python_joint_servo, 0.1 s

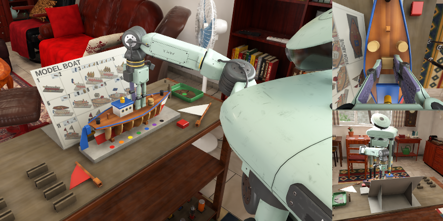R joints 24 110 -84 72 -72 101 118, 793 152 145, 0 0 -100, -91 -41 0, 29. Torso joints 562. Base. Camera -100 396 653, 80 -33 -51, -37 -93 2
arm.servo_j([0.412, 1.921, -1.462, 1.265, -1.265, 1.770, 2.055])
arm.gripper.move(0.029)
torso.move(0.562)
base.move(0.000, 0.000, 0.000)

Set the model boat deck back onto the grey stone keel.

arm.gripper.move(0.041)
